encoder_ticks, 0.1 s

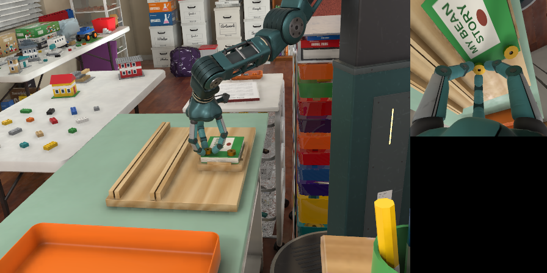R joints -111 40 42 -38 -95 -71, -30 469 845, 0 0 -100, -100 -7 0, 23, tips 0 -19 153, 18 11 153, -16 9 152. Torso joints 755. Base. Camera -1093 686 1340, 90 -18 -39, -23 -97 -8
782,2498,2529,1616,969,1236,23,0,-19,153,18,11,153,-16,9,152,755,0,0,2048

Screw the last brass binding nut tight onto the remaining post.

778,2395,2720,1597,1095,943,26,0,-20,153,19,11,152,-18,10,152,755,0,0,2048
